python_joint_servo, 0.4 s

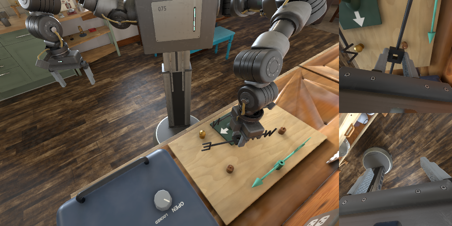R joints -20 129 20 128 -62 25 148, 380 -429 302, 0 0 -100, 0 -100 0, 110. L joints 105 12 -124 73 -64 22 -109, 623 169 168, 1 0 -100, 99 15 1, 32. Torso joints 841. Camera 936 -57 679, -67 -2 -74, 5 100 -7
right.servo_j([-0.349, 2.248, 0.345, 2.240, -1.086, 0.430, 2.586])
right.gripper.move(0.110)
left.servo_j([1.836, 0.203, -2.156, 1.281, -1.122, 0.386, -1.901])
left.gripper.move(0.032)
torso.move(0.841)

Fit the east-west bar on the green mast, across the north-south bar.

right.servo_j([-0.347, 2.248, 0.345, 2.242, -1.086, 0.430, 2.588])
left.servo_j([2.073, 0.400, -2.147, 1.808, -1.111, 0.365, -2.342])
left.gripper.move(0.000)
